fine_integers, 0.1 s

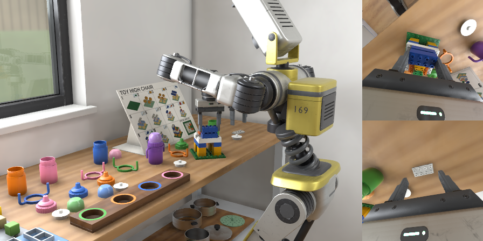R 454 -457 61, 0 0 -100, -22 -98 0, 77. L 368 -59 122, 1 0 -100, 68 73 1, 63. Base. Camera -529 1320 545, 59 -78 -23, -80 -60 0
45383,-45712,6086,-31213,3449,79,7747,36795,-5893,12223,11511,29189,62,6294,0,0,0

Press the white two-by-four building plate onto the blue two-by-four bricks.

45383,-45705,6095,-31212,3450,79,7747,36790,-5896,11777,11512,29184,54,5292,-1,-1,1
